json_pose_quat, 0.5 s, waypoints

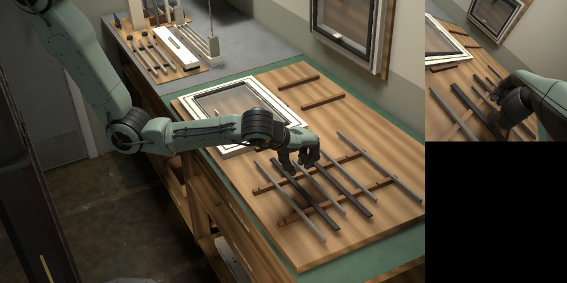R 587 -251 103, 12 4 -99, 95 27 13, 23, tips 19 35 148, 31 78 150, 8 78 150, -13 48 79. Base. Camera 39 -1225 979, 25 78 -57, 92 -37 -10
{"arm": {"position": [0.587, -0.251, 0.103], "rotation": [0.036, 0.602, 0.796, 0.053], "gripper": 0.023, "thumb": [0.019, 0.035, 0.148], "index": [0.031, 0.078, 0.150], "middle": [0.008, 0.078, 0.150], "ring": [-0.013, 0.048, 0.079]}, "base": [0.000, 0.000, 0.000]}

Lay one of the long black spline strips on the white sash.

{"arm": {"position": [0.580, -0.318, 0.074], "rotation": [0.046, 0.694, 0.717, 0.047], "thumb": [0.019, 0.036, 0.149]}}
